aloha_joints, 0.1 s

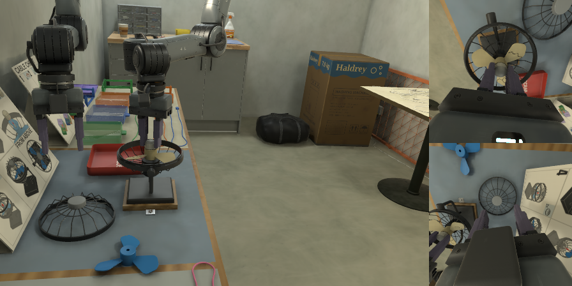R joints 14 -3 -8 84 -6 -89 -1, 537 -157 195, 15 4 -99, 27 -96 0, 58. L joints 14 -7 -43 76 70 -95 136, 421 23 163, 0 0 -100, -30 -95 0, 26. Torso joints 663. Base. Camera 1273 64 514, -92 13 -38, 11 99 7
[0.249, -0.126, -0.752, 1.332, 1.214, -1.657, 2.382, 0.28, 0.236, -0.051, -0.133, 1.463, -0.110, -1.552, -0.021, 0.62, 0.663, 0.000, 0.000, 0.000]

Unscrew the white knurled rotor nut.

[0.249, -0.126, -0.752, 1.333, 1.214, -1.657, 2.381, 0.39, 0.236, -0.051, -0.133, 1.463, -0.110, -1.552, -0.021, 0.62, 0.663, 0.000, 0.000, 0.000]
